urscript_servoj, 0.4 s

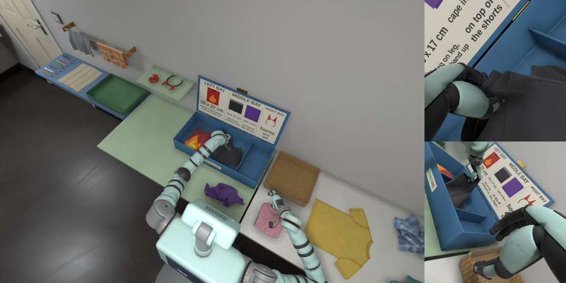R joints 29 58 -12 137 77 -74 43, 434 -159 231, 28 24 -93, 71 59 37, 43, tips 12 11 104, 18 68 106, 3 67 106. L joints 58 26 -13 67 51 -91 44, 678 230 130, -1 1 -100, -100 1 1, 0, tips 17 -45 100, 18 -58 104, 4 -49 106. Torso joints 252. Base. Camera -79 -102 1385, 48 28 -83, 51 -86 1
servoj([0.5022, 1.0160, -0.2104, 2.3986, 1.3457, -1.2919, 0.7422]) # right
rq_move(118) # right
set_thumb([0.012, 0.011, 0.104]) # right
set_index([0.018, 0.068, 0.106]) # right
set_middle([0.003, 0.067, 0.106]) # right
servoj([1.0057, 0.4500, -0.2263, 1.1682, 0.8912, -1.5940, 0.7709]) # left
rq_move(255) # left
set_thumb([0.017, -0.045, 0.100]) # left
set_index([0.018, -0.058, 0.104]) # left
set_middle([0.004, -0.049, 0.106]) # left
set_torso([0.252])
set_base([0.000, 0.000, 0.0000])

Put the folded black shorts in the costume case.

rq_move(117) # right
set_thumb([0.013, 0.012, 0.105]) # right
set_middle([0.004, 0.067, 0.106]) # right
servoj([1.0649, 0.4251, -0.2594, 0.9715, 0.8346, -1.4191, 0.6723]) # left
set_thumb([0.016, -0.064, 0.088]) # left
set_index([0.017, -0.043, 0.100]) # left
set_middle([0.004, -0.035, 0.099]) # left
